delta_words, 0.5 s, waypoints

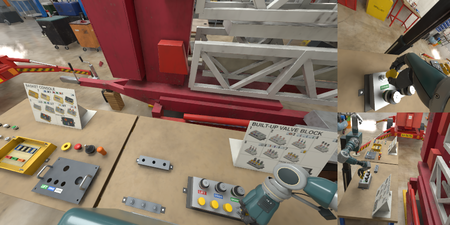R 305 579 -3, -1 100 1, -72 0 -70, 20, tips 15 29 124, 24 64 125, 6 63 125, -10 43 56, -22 41 51. Base. Camera 733, 0 75 66, 100 0 0

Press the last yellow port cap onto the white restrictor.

R down 15 away 1 tipaway 0 close 15t501519494i499490497m500491496r500500500l500500500 B500500500
